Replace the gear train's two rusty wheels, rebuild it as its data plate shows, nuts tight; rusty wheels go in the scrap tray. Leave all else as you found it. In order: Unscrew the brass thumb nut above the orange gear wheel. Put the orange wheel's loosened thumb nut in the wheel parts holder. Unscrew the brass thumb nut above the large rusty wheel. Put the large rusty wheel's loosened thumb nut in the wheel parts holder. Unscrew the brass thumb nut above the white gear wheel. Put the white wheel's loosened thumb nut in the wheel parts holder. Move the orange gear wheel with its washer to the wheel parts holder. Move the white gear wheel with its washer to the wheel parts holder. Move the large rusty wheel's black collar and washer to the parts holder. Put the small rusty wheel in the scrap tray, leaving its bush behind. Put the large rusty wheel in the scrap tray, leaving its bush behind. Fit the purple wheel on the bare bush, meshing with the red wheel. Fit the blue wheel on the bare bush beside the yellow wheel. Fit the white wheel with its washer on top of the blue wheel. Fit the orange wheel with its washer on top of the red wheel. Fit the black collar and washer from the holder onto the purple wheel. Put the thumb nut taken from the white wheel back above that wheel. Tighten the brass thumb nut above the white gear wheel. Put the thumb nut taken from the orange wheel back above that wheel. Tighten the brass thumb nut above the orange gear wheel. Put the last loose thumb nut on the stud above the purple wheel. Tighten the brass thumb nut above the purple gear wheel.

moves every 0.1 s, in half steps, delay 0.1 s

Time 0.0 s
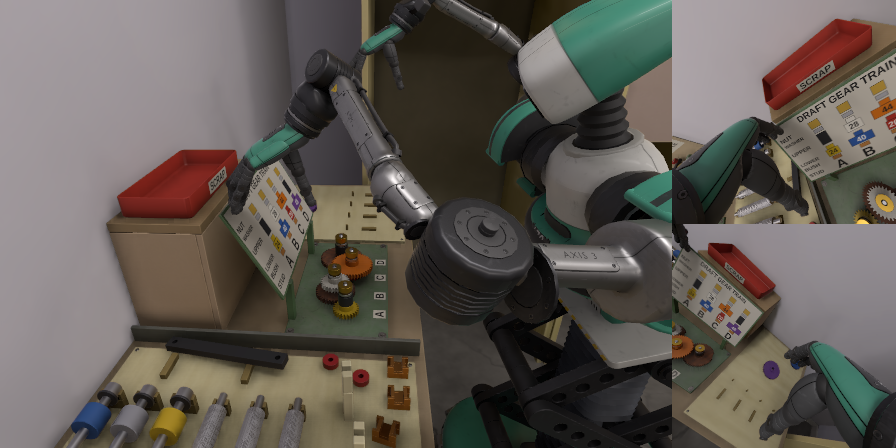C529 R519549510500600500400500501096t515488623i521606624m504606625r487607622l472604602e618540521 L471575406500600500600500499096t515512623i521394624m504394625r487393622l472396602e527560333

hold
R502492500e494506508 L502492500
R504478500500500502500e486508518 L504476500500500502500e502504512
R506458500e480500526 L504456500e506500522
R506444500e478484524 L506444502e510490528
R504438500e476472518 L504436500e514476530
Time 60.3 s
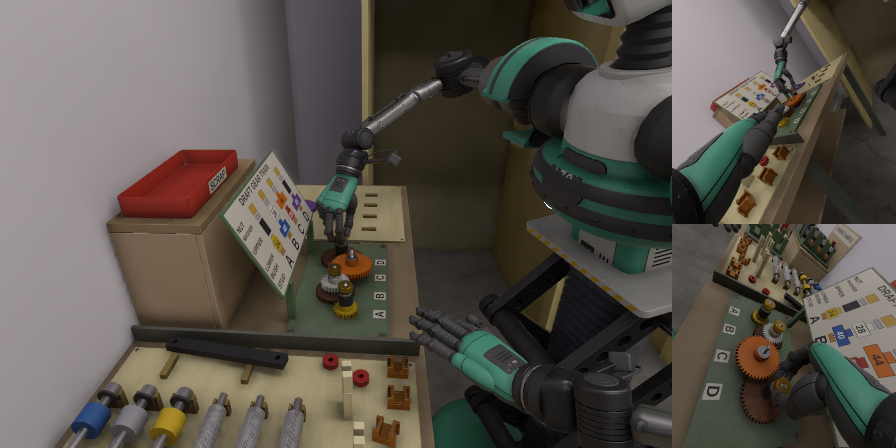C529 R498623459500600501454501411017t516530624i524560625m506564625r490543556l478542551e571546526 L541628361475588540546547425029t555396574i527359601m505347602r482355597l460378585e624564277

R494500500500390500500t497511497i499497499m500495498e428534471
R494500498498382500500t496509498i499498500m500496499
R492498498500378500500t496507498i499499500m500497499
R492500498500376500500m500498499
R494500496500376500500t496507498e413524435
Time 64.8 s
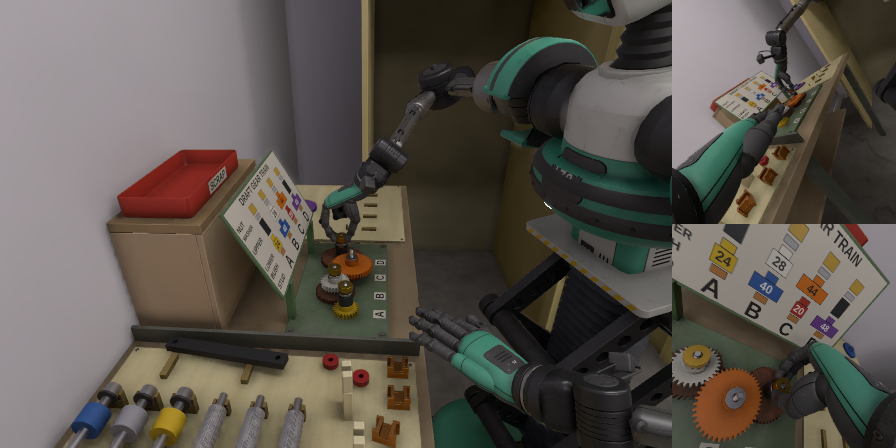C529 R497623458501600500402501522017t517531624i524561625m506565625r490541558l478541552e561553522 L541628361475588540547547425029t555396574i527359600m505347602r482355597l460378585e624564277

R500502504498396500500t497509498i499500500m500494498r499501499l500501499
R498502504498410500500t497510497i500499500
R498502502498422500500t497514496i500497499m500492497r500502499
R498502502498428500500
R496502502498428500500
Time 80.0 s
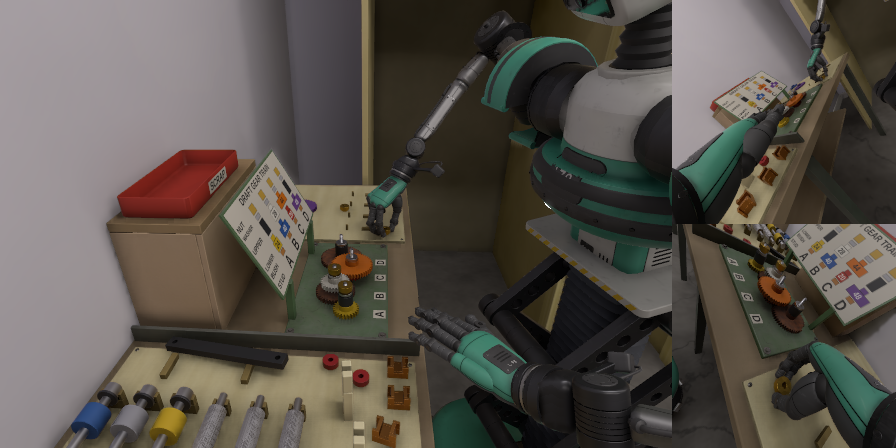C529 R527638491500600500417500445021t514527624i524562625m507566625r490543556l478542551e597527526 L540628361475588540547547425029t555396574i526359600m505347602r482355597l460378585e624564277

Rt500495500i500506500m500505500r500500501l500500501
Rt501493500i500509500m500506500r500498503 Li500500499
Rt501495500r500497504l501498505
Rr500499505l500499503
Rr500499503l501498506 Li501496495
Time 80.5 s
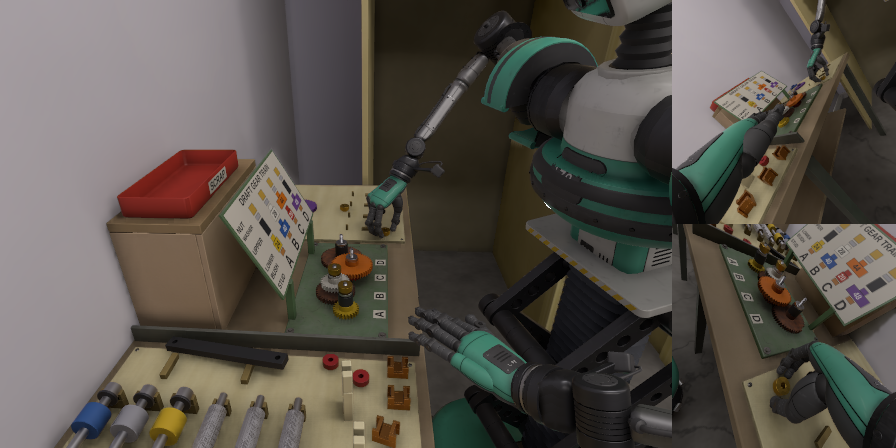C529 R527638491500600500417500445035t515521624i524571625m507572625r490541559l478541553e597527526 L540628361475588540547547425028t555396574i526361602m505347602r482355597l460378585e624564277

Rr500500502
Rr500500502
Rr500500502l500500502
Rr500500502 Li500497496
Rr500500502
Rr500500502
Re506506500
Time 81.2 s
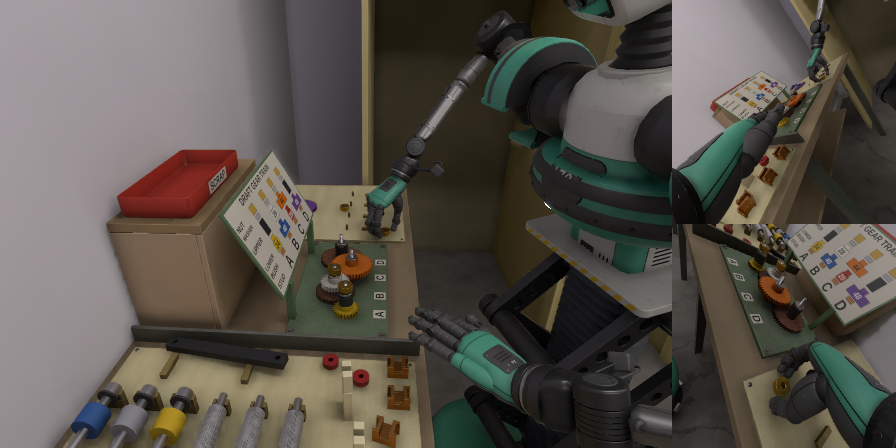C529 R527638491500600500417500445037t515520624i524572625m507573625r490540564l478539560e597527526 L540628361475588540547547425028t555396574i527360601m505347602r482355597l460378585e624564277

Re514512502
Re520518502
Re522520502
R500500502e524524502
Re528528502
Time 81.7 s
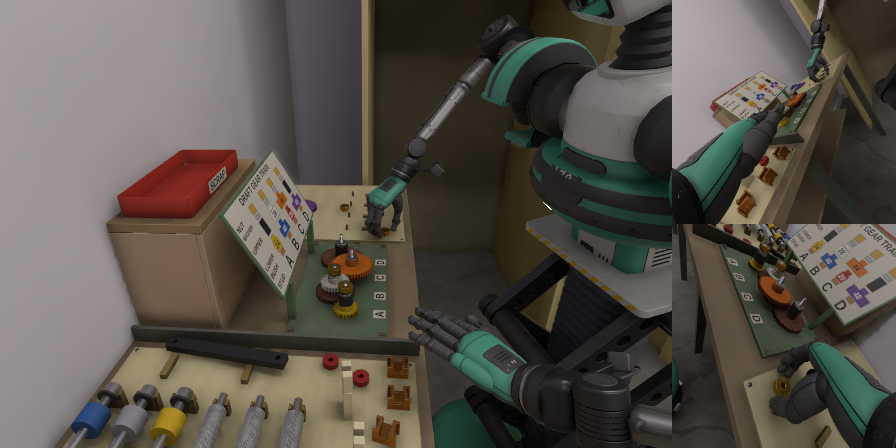C529 R527638491500600500417500445037t515520624i524572625m507573625r490540566l478539560e600530526 L540628361475588540547547425028t555396574i526360601m505347602r482355597l460378585e624564277

Re530532500
R500488500t500499500i499501500m500501500e532522498
R500468500e538508493
R496440496502512500500e540488487
R486418492502530500500e538472483
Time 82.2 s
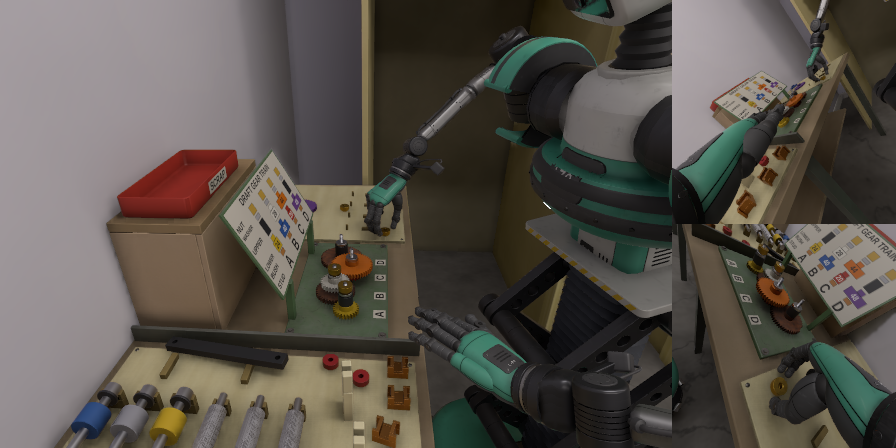C529 R526635491500600499417500445038t515520624i523573625m507573625r490540566l478539560e608535526 L540627361475588540547547425028t555396574i526359601m505347602r482355597l460378585e624564277

R472416482500546498500e530486490
R454438475500552498500e508536502
R440458469500554500500e484572514
R431472459500560500500e448588521
R427476441500572500500e394578524
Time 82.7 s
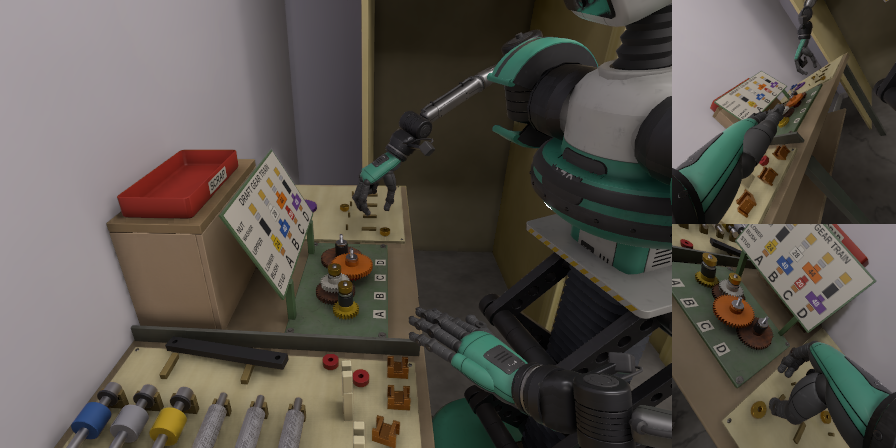C529 R517618485501600500402501481039t515520624i523573625m507574625r490540566l478539560e610543526 L541628361475588540547547425028t555396574i526359601m505347602r482355597l460378585e624564277

R429484421500582500500e334548521
R439484409502584502500e294508499
R455490403502584502500
R466488398502582502500
R474496396500582500500e286466401
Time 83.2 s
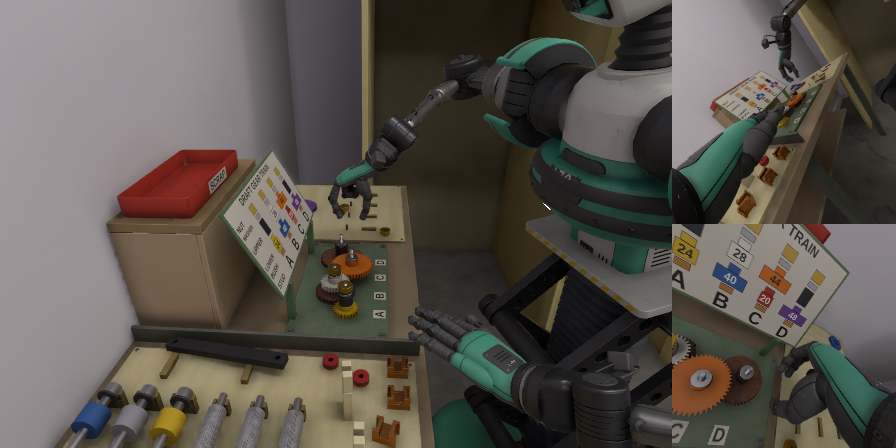C529 R502615467500600499409500541039t515520624i523573625m507574625r490540566l478539560e573548526 L540627361475588540547547425028t555396574i526359601m505347602r482355597l460378585e624564277

R478496390500582498500e310472373
R476494384500582498500e340482354
R478498380500576498500
R480504386500566498500e408502355
R487516412500548498500e440494383
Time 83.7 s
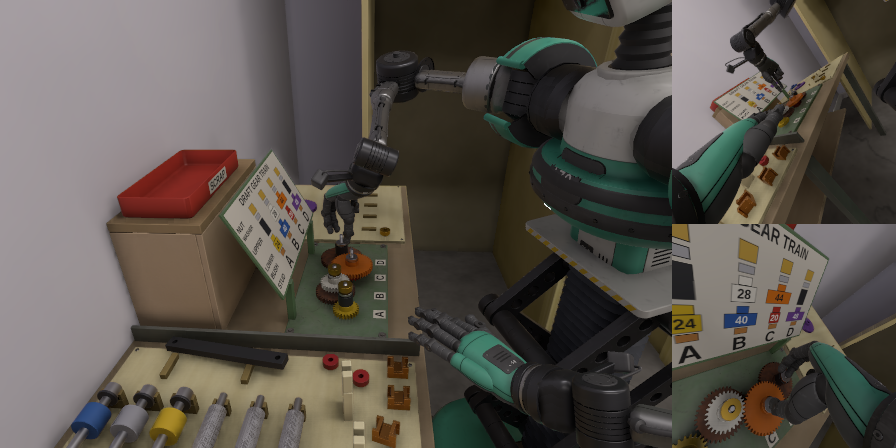C529 R496613440499600500456500590039t515520624i523573625m507574625r490540566l478539560e529543496 L540628361475588540547547425029t555396574i526359601m505347602r482355597l460378585e624564277

R491524444500530500500e467486422
R496522476498514500500e485492460
hold
hold
R502500502500500500500
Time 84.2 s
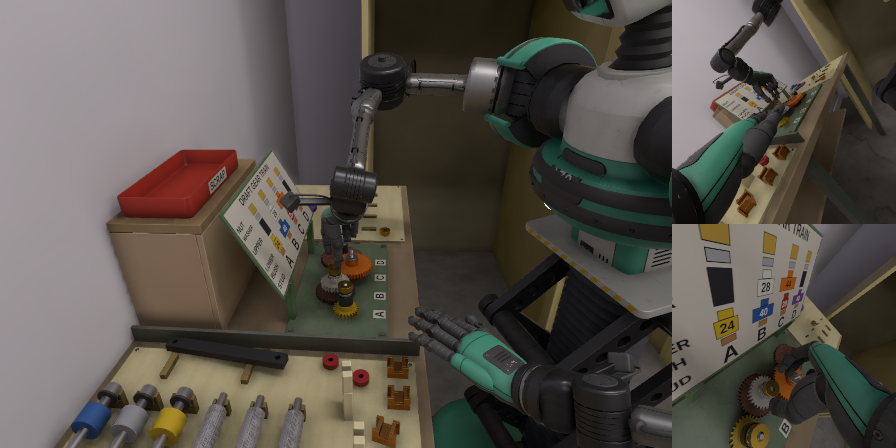C529 R493617427500600500480500598039t515520624i523573625m507574625r490540566l478539560e521541478 L540628361475588540547547425029t555396574i526359601m505347602r482355597l460378585e624564277

R500500500
hold
hold
R498514498
R496526496
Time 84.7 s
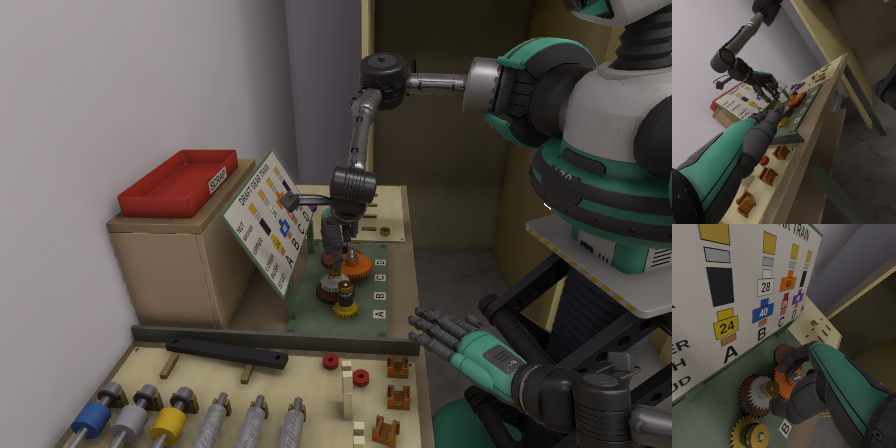C529 R493617427500600500480500598039t515520624i523573625m507574625r490540566l478539560e521541478 L540628361475588540547547425029t555396574i526359600m505347602r482355597l460378585e624564277

R496534496
R498528498
R500518500
hold
hold
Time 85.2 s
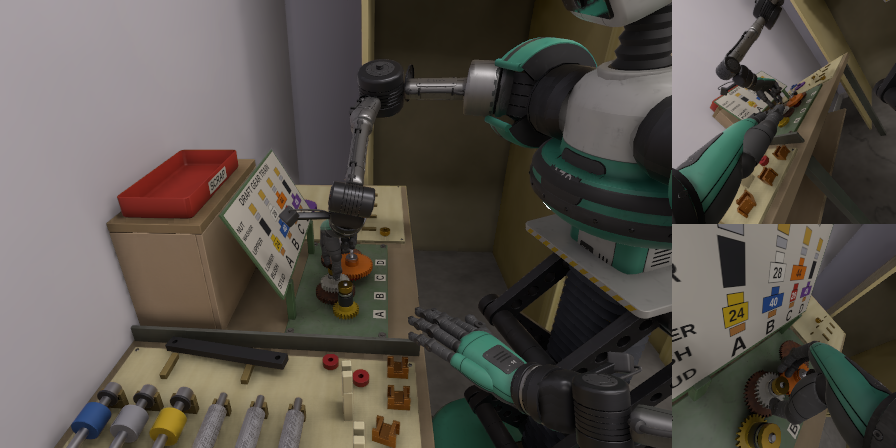C529 R493624427500600500480500598039t515520624i523573625m507574625r490540566l478539560e520545476 L540628361475588540547547425029t555396574i526359600m505347602r482355597l460378585e624564277

Rt500503500i500499500m500498500
Rt500509500i500493500m500492500
Rt500512500i500490500m500489500
Rt500504500i501496501m500496500
Rt501513497i500496499m499495498r500500499l501500499
Rt503529488i498489496m499487494r500500497l501500497
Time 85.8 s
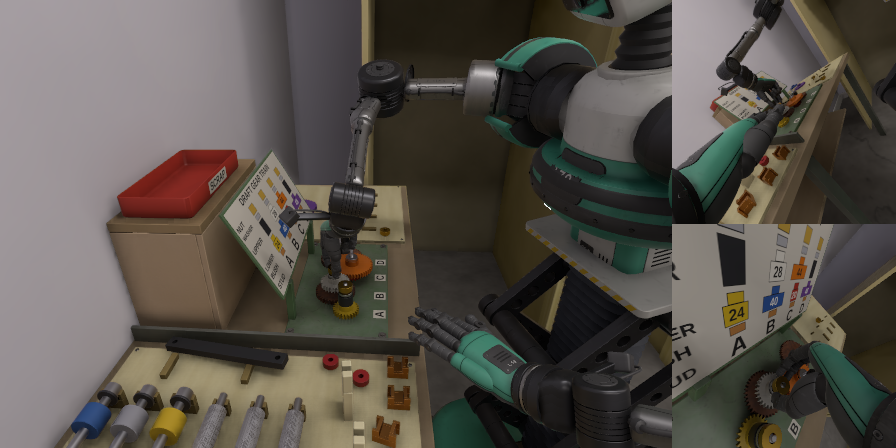C529 R493624427500600500480500598023t515528625i523566625m507566626r490540566l478539560e520545476 L540628361475588540547547425029t555396574i526359600m505347602r482355597l460378585e624564277

Rt506543478i497480492m499479490
Rt507544474i497480491m499477488r500500497
Rt507545472i497478491m499476487r500500497l501500497
Rt507544473i497479491
Rt506542475m500478489r500500497
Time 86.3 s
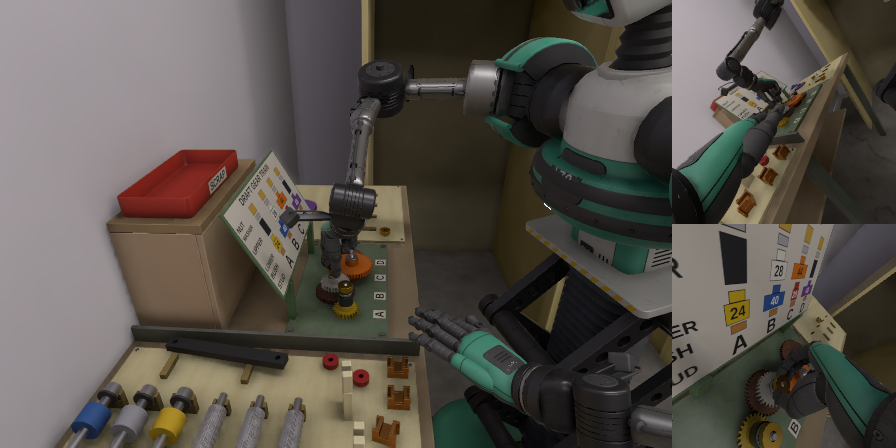C529 R493624426500600500480500598016t516533623i523564624m503565624r490540561l479539556e520545476 L540628361475588540547547425029t555396574i527359600m505347602r482355597l460378585e624564277

Rt504539478i498481492m503480490r500501497l500500498
Rt503536481i498482493m504484492l500500498
Rt501533483i499484494m505486493r500501498
Rt499531485i498486495m501486494r500501498l500501498
R496498504500476502500t498527488i498488496m501488495
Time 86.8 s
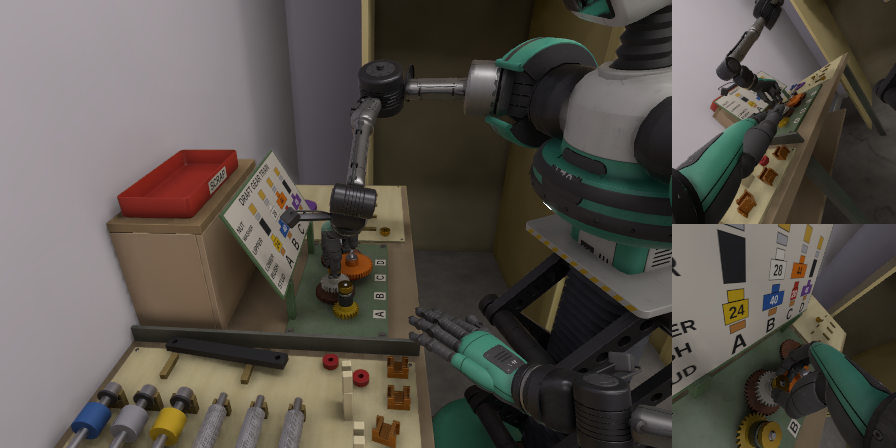C529 R493624426500600500480500598016t518532623i524564624m504564624r490541558l479539553e520545476 L541628361475588540547547425029t555396574i527359600m505347602r482355597l460378585e624564277

R496498504500430502500t498526489i497489496m501489495e513474536
R498498504500394500500t499525489r499501499l500501499
R498498506500380500500i498491497e533464574
R498500506500378500500t500521492i498493498m501491497r499501499
R498500504500376500500t499520493i498495498m501492497l500501500e560496601
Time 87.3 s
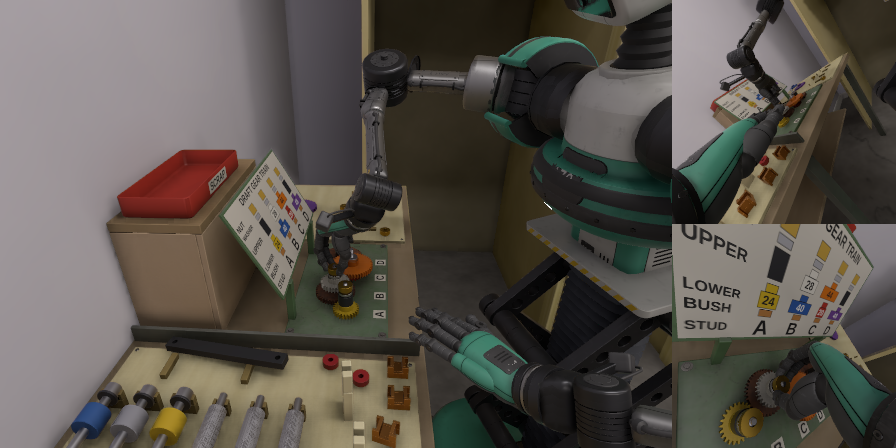C529 R493624426500600499428501570017t515531623i524563624m505564624r490542556l478541551e524540485 L541628361475588540547547425029t555396574i527359600m505347602r482355597l460378585e624564277

R498500502502376500500e576522615
R498500504500376502500r500501500
R498500504500382502500t501524491i498493498m500490496
R498500504500390502500t501527489i498491497m500489496
R498500504500400500500t501528488i498490497m500488495e536482529
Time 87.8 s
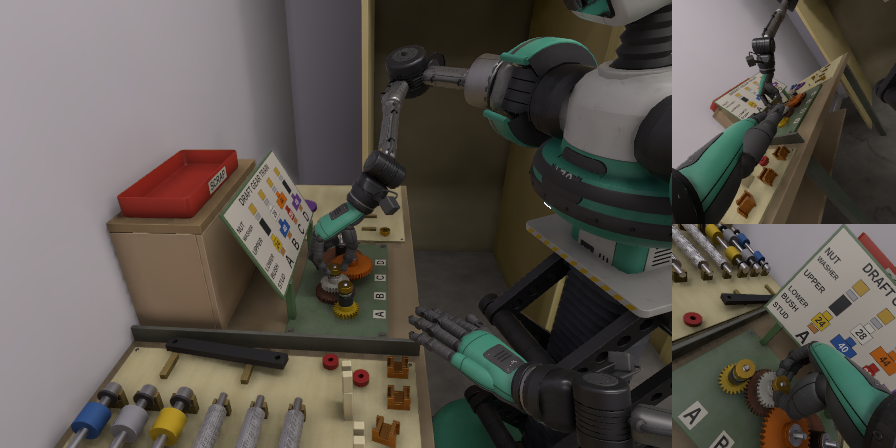C529 R494624427501600500404501474018t514531623i524563624m506564624r490543556l478542551e540541509 L541628361475588540547547425029t555396574i527359600m505347602r482355597l460378585e624564277

R496500502498416500500
R496500502498430500500i498489497 Li500500499
R498500502500438500500
R498500500500438500500e494508494
R498500498500434500500t501526489i497489496e494534498 Li500496495
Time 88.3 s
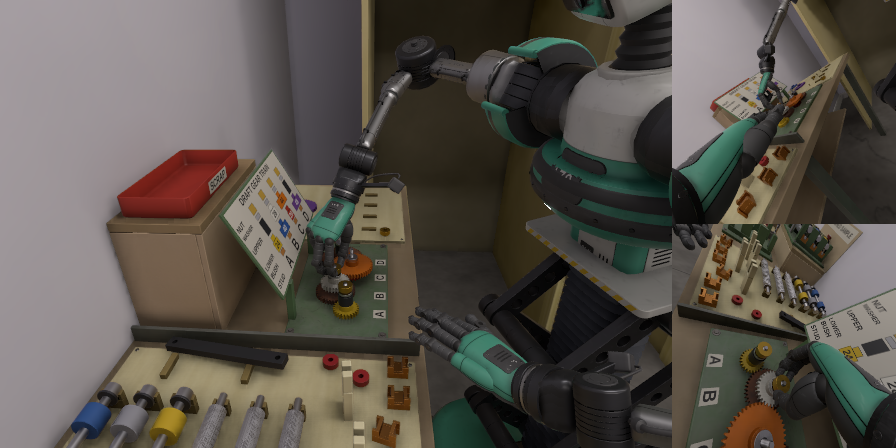C529 R494624427500600500443501418017t515532623i525563624m505565624r490543556l478542551e545537512 L541628361475588540547547425028t555396574i526361602m505347602r482355597l460378585e624564277

R498500500498430500500e492550496
R498500498498428500500t501524491i497491497m501489496e484550488
R498500498498418498500t500524491
R498500498500400500500
R498498498500382500500
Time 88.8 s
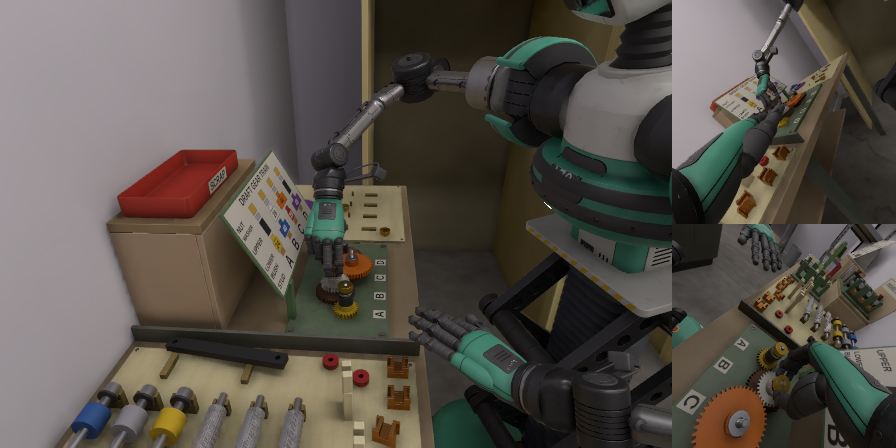C529 R493624428500600501498501400017t514531623i524563624m506565624r490543556l478542551e542546510 L541628361475588540547547425028t555396574i526360601m505347602r482355597l460378585e624564277

R500498498500376500500t500523491m500489496
R500498498500376498500
R500500498500376498500t500522491i498491497m500490496e439506403
R500498496500396498500t500512496i499495499m501494498
R502498496502442500500t500501500i500499500m500499500
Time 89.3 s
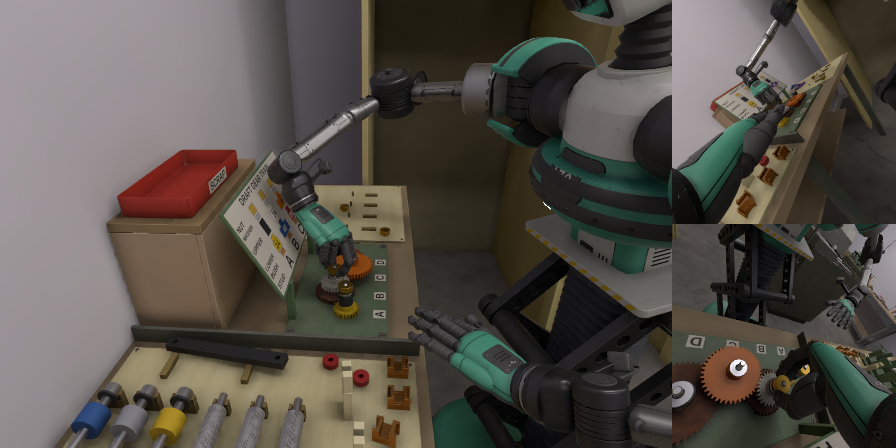C529 R493624428500600500584500446017t514532623i524563624m505565624r490543556l478542551e527550492 L540628361475588540547547425028t555396574i526360601m505347602r482355597l460378585e624564277

Rt500499500i500501500m500501500
Rt499499500i500502500m500502500
Rt499499500i500503500m500503500
Rt500499500i500503500m500503500
hold
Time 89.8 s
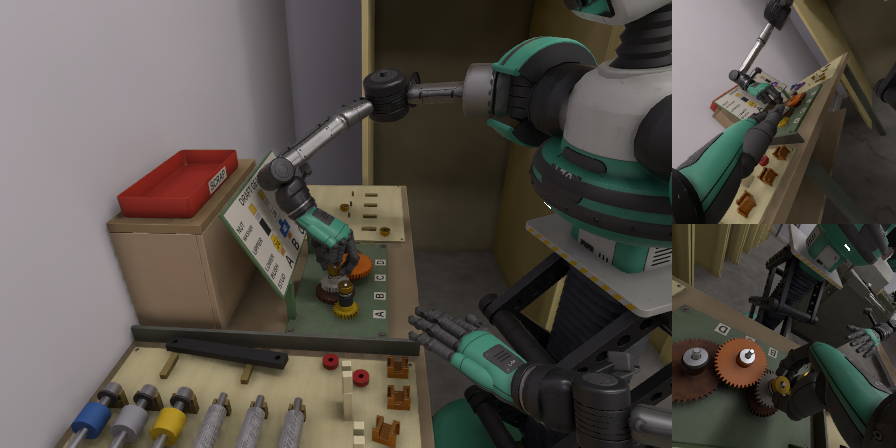C529 R493624428500600500595500469023t514528624i524566624m505567624r490543556l478542551e524550486 L540628361475588540547547425028t555396574i526359601m505347602r482355597l460378585e624564277

R500500500500504500500t500499499i500499500m500499500
R500498502500540500500
R500498504498584500500e535498565
R502498504498614500500t500499500r500499501l500500501
R502498502498622500500
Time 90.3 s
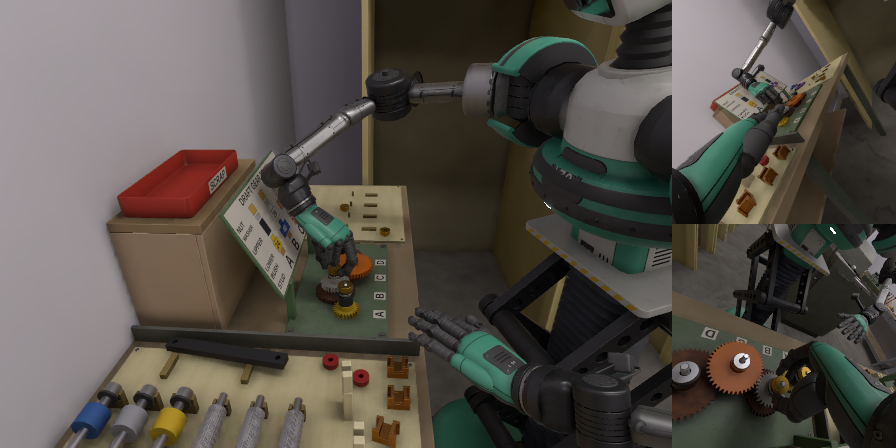C529 R493624427500600501584501445025t514527623i524566624m505567624r490543556l478542551e527550491 L540628361475588540547547425028t555396574i526359601m505347602r482355597l460378585e624564277

R502500500498624500500m500501500e567486585
R500500500498622500500
R500498498498608500500
R500498498498592500500i499500500
R500500500500580502500
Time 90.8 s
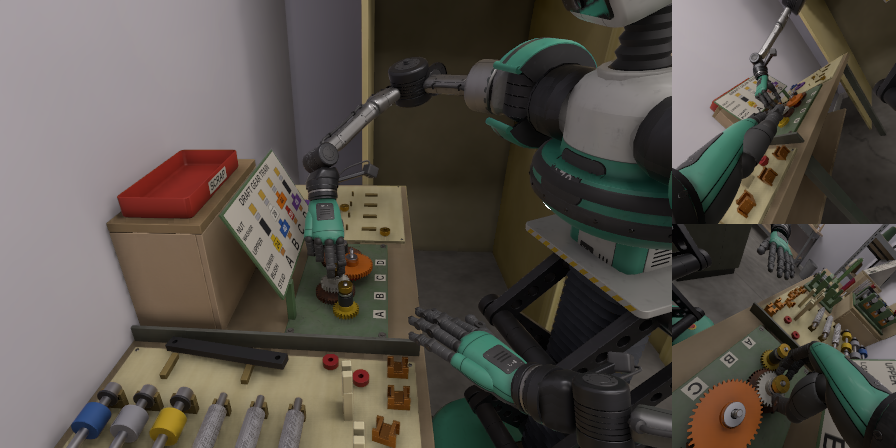C529 R493624428501600501498501400026t514526623i525566624m505568624r490542557l478542552e542547510 L540628361475588540547547425029t555396574i526359601m505347602r482355597l460378585e624564277

R500500500500578500500t500499500i500501500m501500500r500500501l500499501
R500498500500576500500
R500500498500576500500r500500501
R500500500500578502500t500499501r500500502l501500502
R498498498500586502500i500502501m500501501r500500503l501500503
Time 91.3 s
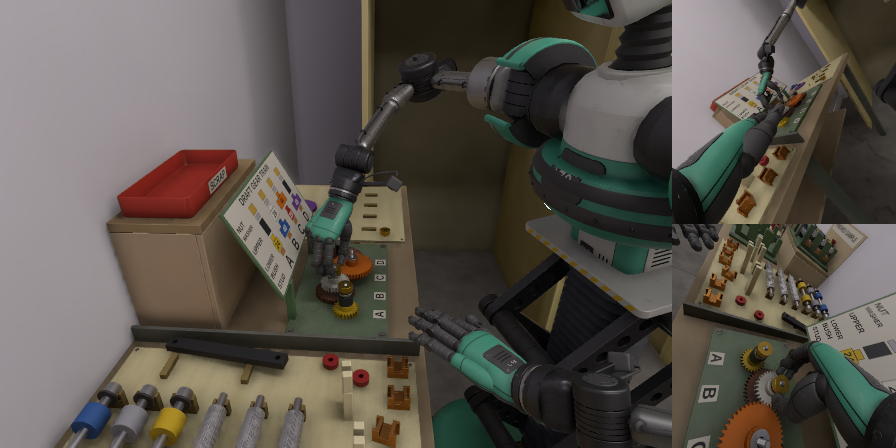C529 R493624428501600501437501422027t514525623i524567624m506568624r490542558l477541553e548546515 L540628361475588540547547425029t555396574i526359601m505347602r482355597l460378585e624564277

R496498498498594502500t501499501r500500504l501499505
R496498498498604502500i499502501r500500502e453514461
R496498500500616502500m500501500r500500502l501499503
R498498498500622502500r500500502l501499502
R498500498500624500500e423524407
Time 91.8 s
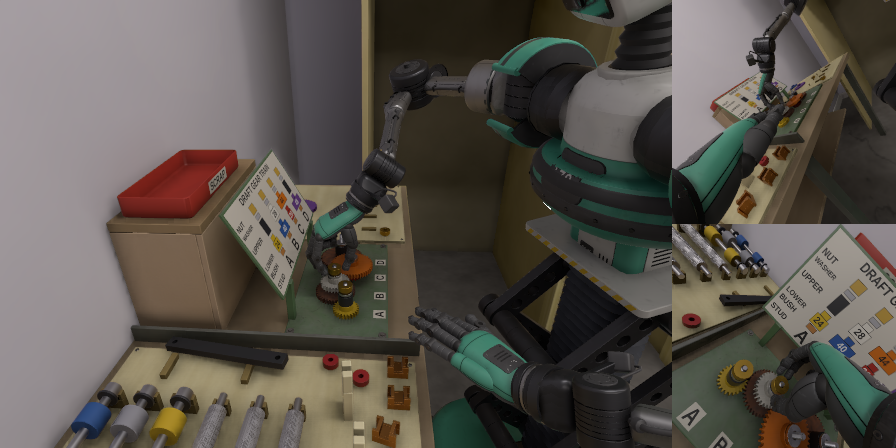C529 R493624427501600499400501493030t515524624i524569626m506569625r490542562l478540558e540550508 L540627361475588540547547425029t555396574i526359600m505347602r482355597l460378585e624564277

R500500498502624500500r500500502
R498498500502624498500t500501500i500498500m500499500r500498503e443528403
R500500498502622498500t500505500i500494500m500495500r500498502e457530411
R500500498500620498500e463500417
R502500498502586498500t500504500m500495500e473484440
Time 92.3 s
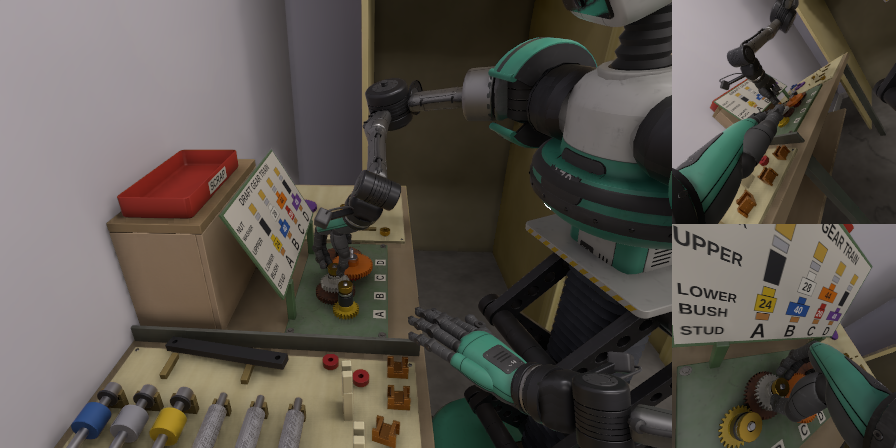C529 R492624427499600499445501583028t515525624i523567626m506569625r490540566l479539559e525556487 L540628361475588540547547425029t555396574i526359600m505347602r482355597l460378585e624564277

Rt501508498i500496498m500497498
R502500500502510498500t502522493i499489496m500490495r500500497l500500498
Rt503529489i498485495m499486494
Rt502522492i498489497m499490496r500500497l501500497
R502498500500482500500t502523492i498488497m499488496r500500497l501501497e500480508
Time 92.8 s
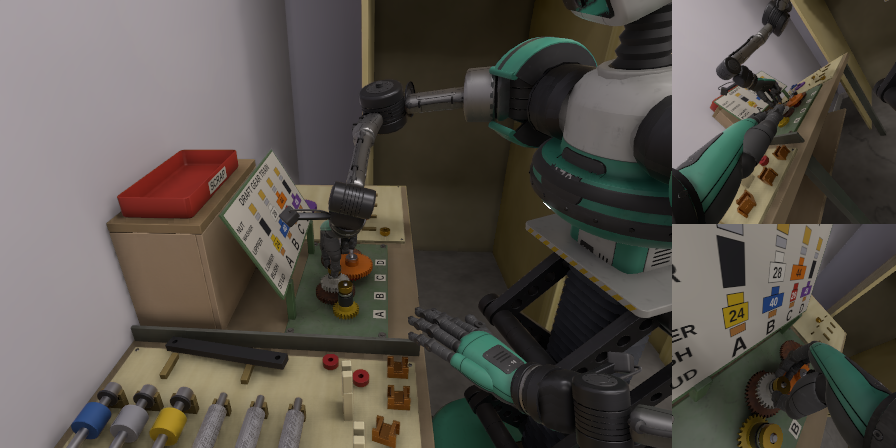C529 R493624427499600500481500598018t516530624i524562625m506565624r490540564l479539558e522555479 L540628361475588540547547425029t555396574i526359600m505347602r482355597l460378585e624564277

R502498502500438500500t502524491i498488496e506460530
R502498504500400498500t501522492i498488496r500500497l500500498e517452554
R502498504500382498500t500517494i498493497m501492497r500500497l500500498
R502498504502378500500t499516495i498494498m501493497l500500498
R502498506502376500500t498514496i499495499m501494498r500501497l500501498
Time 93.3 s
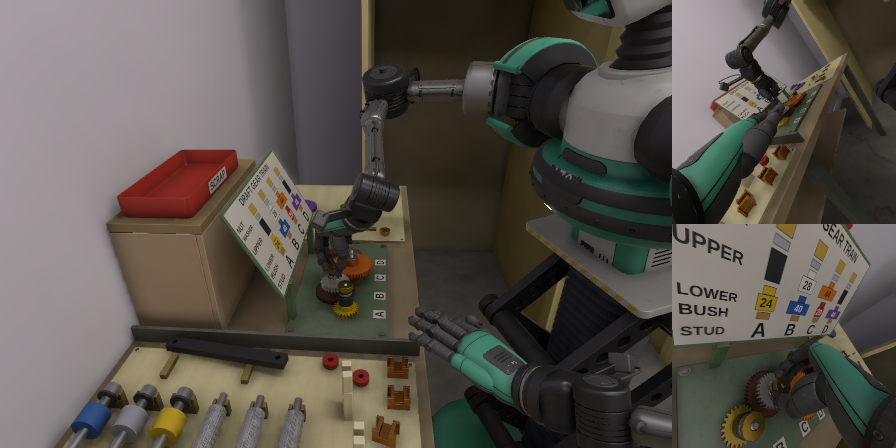C529 R493624426500600499431501573017t517530624i524561625m505564625r490540560l479540554e525547487 L540628361475588540547547425029t555396574i526359600m505347602r482355597l460378585e624564277

R502498506500376500500t498513496i499496498m500495498l500501498
R500498506500376500500t498512497i499496499e579486593
R500500506500382500500t497510498m500496499r500501499l500501499
R498498506500392502500t497512497l500501499
R498500508500402500500t497513496i499494498m501494498r499501499
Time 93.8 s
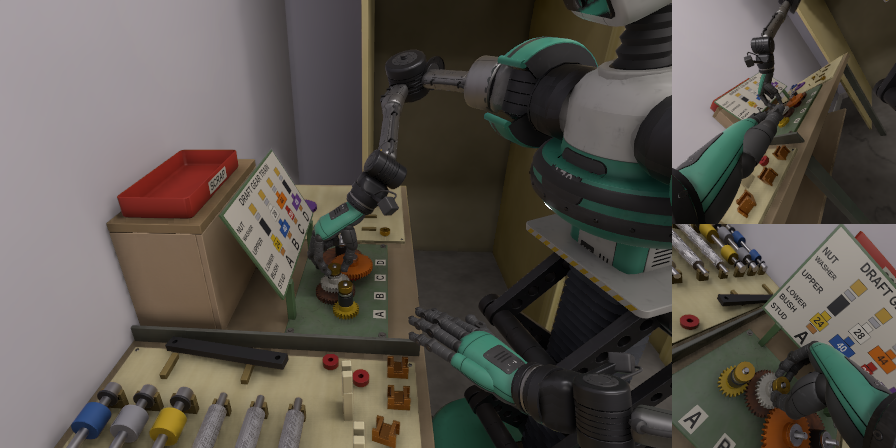C529 R494624426501600500403501477019t517529624i524563625m506565625r490541557l478541551e540544509 L541628361475588540547547425029t555396574i526359600m505347602r482355597l460378585e624564277

R498500508500414500500t497511496r499501499e524484518
R496500506500424500500t497509497i499495498m500495498r500502499e508478506
R496500506498432500500t497508498
R496500506498434500500t497512496i498493498m500492497r500501500e496504496
R494498504500432500500t498518494i498491497m500490496e492526494
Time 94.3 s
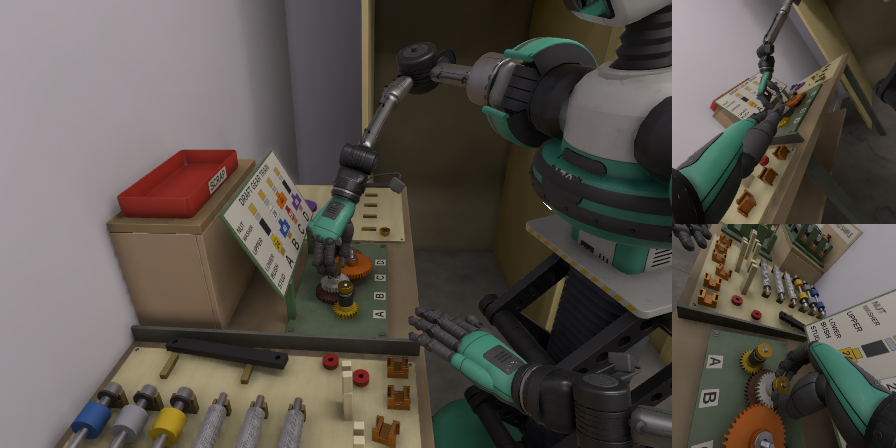C529 R494624427500600501443501418019t516530624i524563625m506566625r490543556l478542551e546540513 L541628361475588540547547425029t555396574i526359600m505347602r482355597l460378585e624564277

R494498504500426500500t498519494i498490497e488540492
R494496502498424500500m500489496e482544486
R494496502498414500500
R494496502500396500500
R494496502500382500500t498516495i498492498m500490496
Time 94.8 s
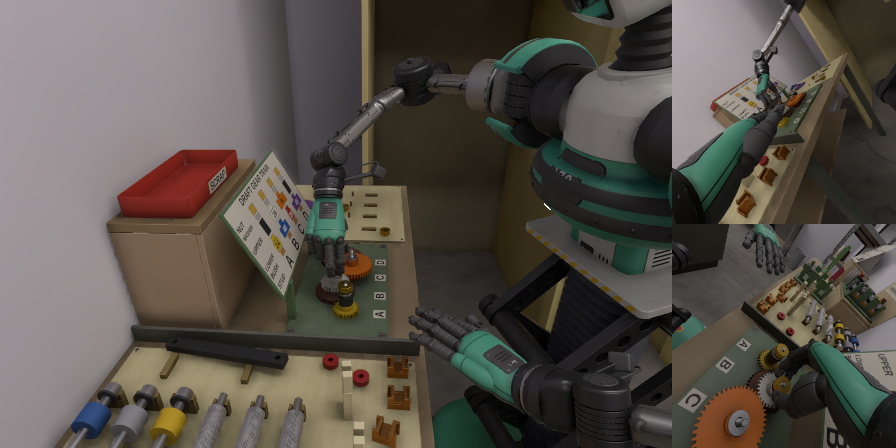C529 R494624428500600501502501400018t516531624i524562625m506566625r490543556l478542551e542548511 L541628361475588540547547425029t555396574i526359600m505347602r482355597l460378585e624564277

R494496500500376498500t498514496m500491497
R494496500500376498500t498513496i498493498m500492497
R496494500500376500500t499511496i499494498m500493497e441502407
R496494498500406500500t500506498i499497499m500497499
Rt501500500i500501500m500499500
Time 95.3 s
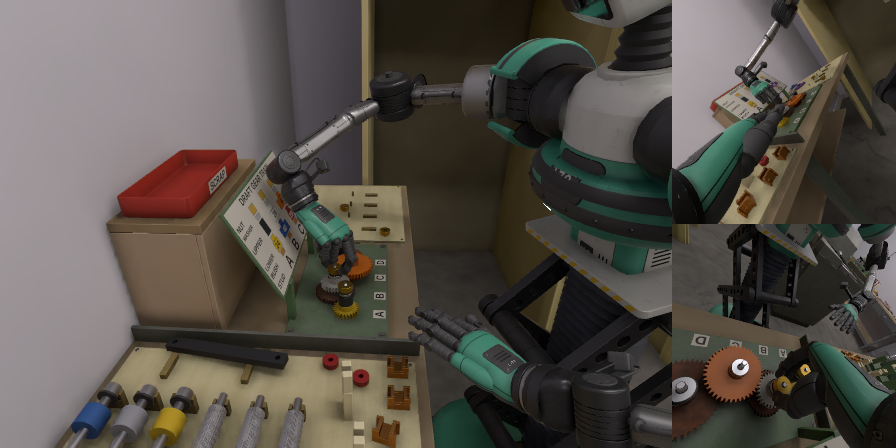C529 R493624428500600500587500450019t514530624i524562625m507566625r490543556l478542551e527552492 L540628361475588540547547425029t555396574i526359600m505347602r482355597l460378585e624564277

R500496498500516500500t500499500i500501500m500501500 Li500500499
R500498498500572500500t499499500i500501500m500502500
R500502500500608500500t499499500i500502500m500502500e547496577
R502502500500622498500t500497500i500503500m500503500 Li501496495
R502500500498624500500i500503500m500503500
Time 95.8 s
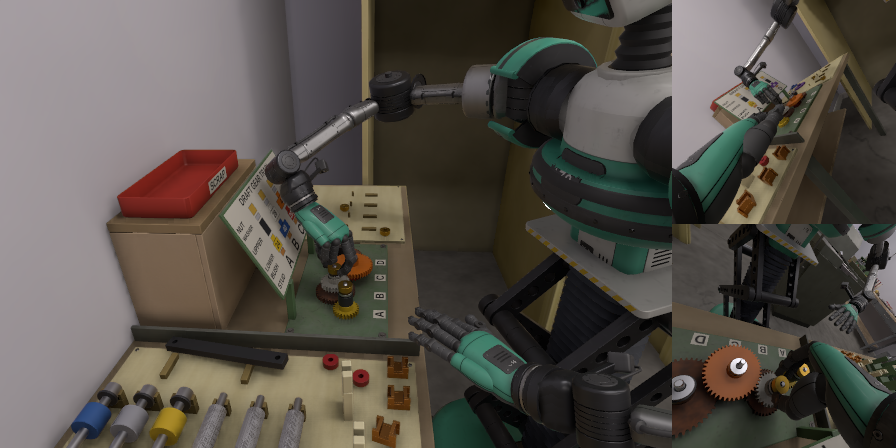C529 R493624428500600501575501434023t515528624i524565625m507568626r490543556l478542551e529552495 L540628361475588540547547425028t555396574i526361603m505347602r482355597l460378585e624564277

R502500500498624500500i499503500e569488577
R500500498498614500500m500500499r500499502l500499501
R500498498498598500500t500499500m500499500r500500504l501498505
R502500498498584502500r500499504l500499504
R502500500500578502500t500499500r500497504l500499503
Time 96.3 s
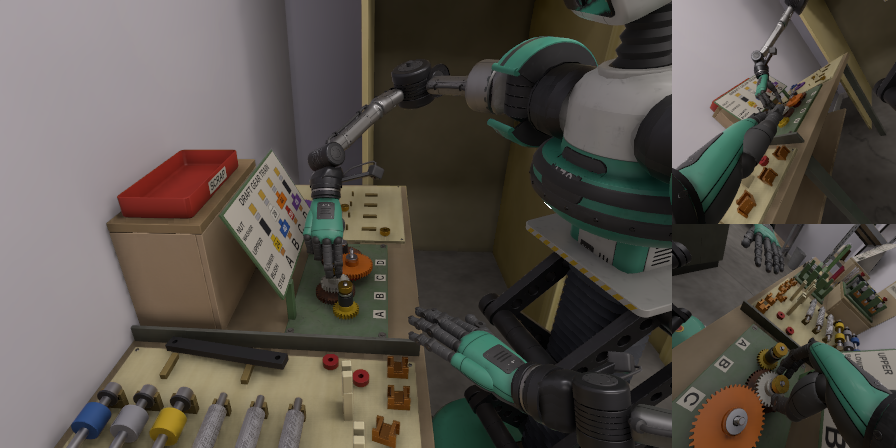C529 R493624428501600501487501401029t515525624i524569626m507570625r490542558l478541552e544549512 L541628361475588540547547425028t555396574i527360601m505347602r482355597l460378585e624564277

R500500500500576500500r500497504l501498503
R500500500498576500500r500499504l501498503
R498500498498578502500r500501504
R498498498500586502500r500500502l500500502
R496498498500592502500r500500502
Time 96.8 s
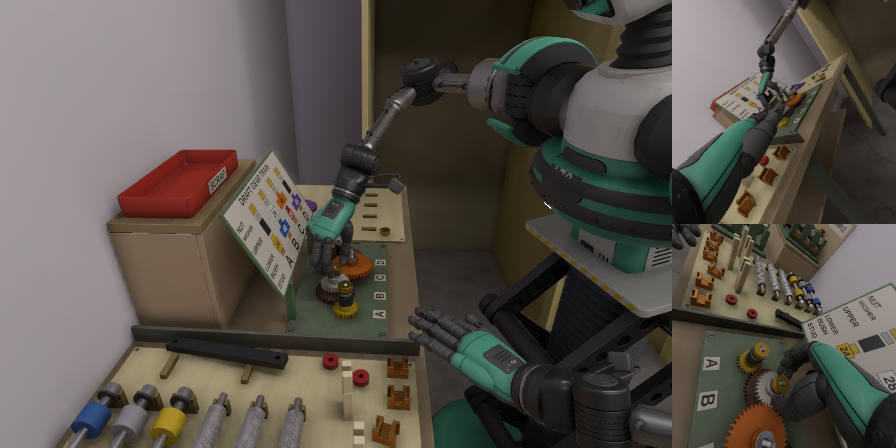C529 R493624428501600500429501429030t515524624i524569626m507570626r490540564l479538558e549549516 L540628361475588540547547425028t555396574i527359601m505347602r482355597l460378585e624564277

R496498498500602502500e455514465
R498498498500614500500l500501501
R498498498500622500500
R498500500500624500500e423526411
R498500500500624500500
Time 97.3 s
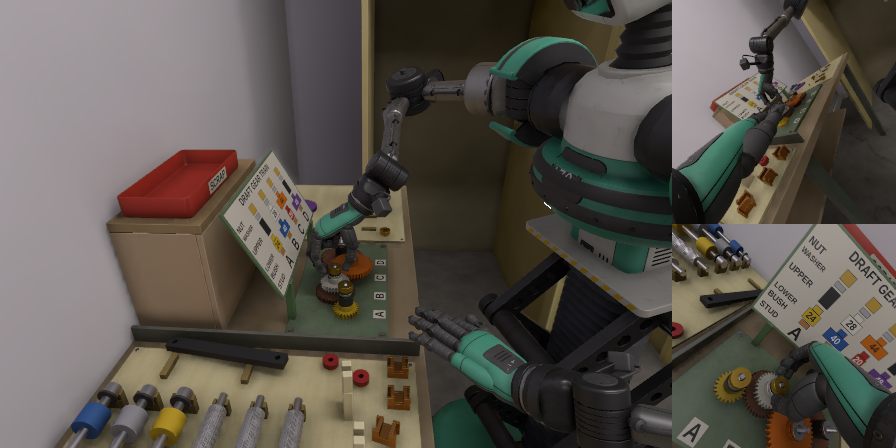C529 R493623427501600499401501511030t515524624i524569626m507570626r490540566l478539559e538553506 L540628361475588540547547425028t555396574i527359601m505347602r482355597l460378585e624564277

R498498500502624500500i500499500m500499500
R502500498502622498500t500504501i500494500m500494500e451522405
R502502498502622496500e455486409
R500498500502594498500t500504500e465468433
R500496500502550498500t501508498i500496499m499496498
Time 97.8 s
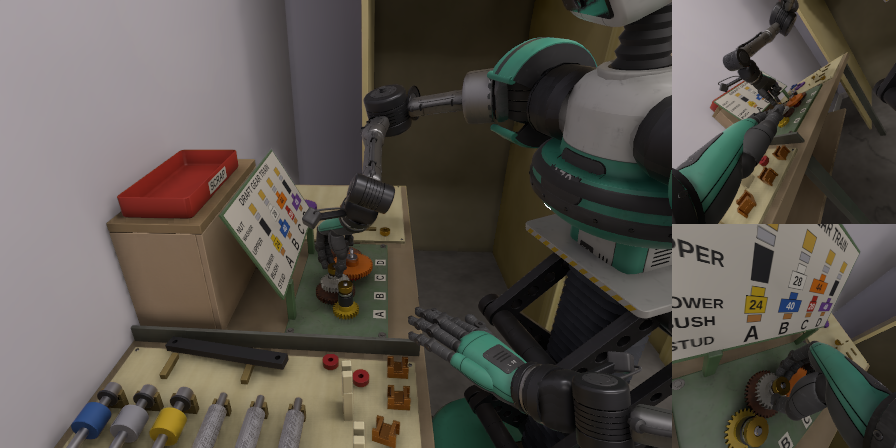C529 R493624427499600499459501591024t515526625i524565626m507566626r490540566l478539559e524558484 L540628361475588540547547425028t555396574i527359601m505347602r482355597l460378585e624564277

Rt502520493i499491497m499490495r500500497l501500498
Rt502521493i499490497m499489495
Rt502517494i499492497r500500497l501501497
R502498500500490500500t501517495r500500497l501501497e500484502
R502498502500450500500t501515495i498493498m500490497r500500497e504460520
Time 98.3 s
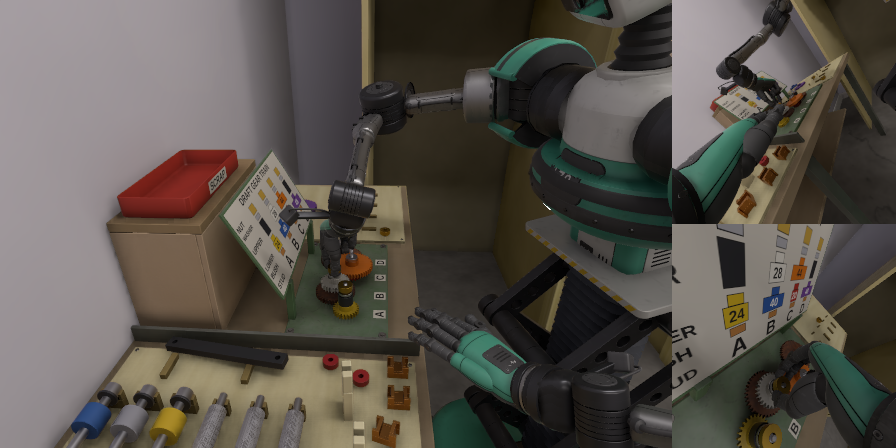C529 R493624427500600500480500598018t515530624i524562625m506565625r490540563l479539557e522555479 L540628361475588540547547425029t555396574i527359601m505347602r482355597l460378585e624564277

R502498502500406500500t500514496i498494498m500491497r500500497l500500498
R502498504502382500500r500500497l500500498e527458570
R502498502502378500500l500500498
R502498504502378500500t499513496i500495499m500494498r500501497l500501498
R500498504500378500500t498512497i500496499l500501498
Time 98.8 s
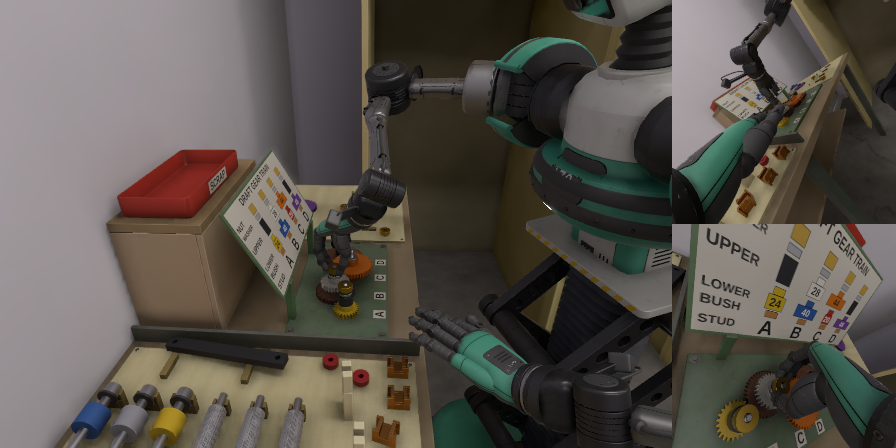C529 R493624427500600500420500560018t517529624i523562625m507564625r490540559l479540554e526546491 L541628361475588540547547425029t555396574i527359601m505347602r482355597l460378585e624564277

R500498504500376500500t498511497m500495498
R500498506500378500500t497510497i499497499r499501499l500501499e579490583
R500498506500390502500t497508498m499496499l500501499
R500500506500402500500t496507498i499497499r500501499
R498500506500412500500t496508498r500501499
